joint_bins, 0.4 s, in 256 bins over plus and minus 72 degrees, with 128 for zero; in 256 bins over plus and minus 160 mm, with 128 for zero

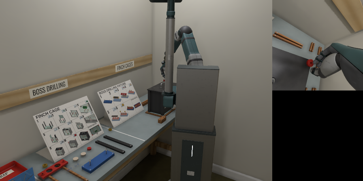R joints -28 32 96 26 -20, 569 278 269, -5 -27 -96, 69 69 -22, 12, tips 15 32 124, 21 59 125, 4 59 125. Torso joints 740. Base. Camera -1445 12 798, 92 25 -31, 26 -97 -2

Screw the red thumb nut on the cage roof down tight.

126 138 106 162 53 1 129 134 126 128 124 126 128 126 127 128 128 128 128
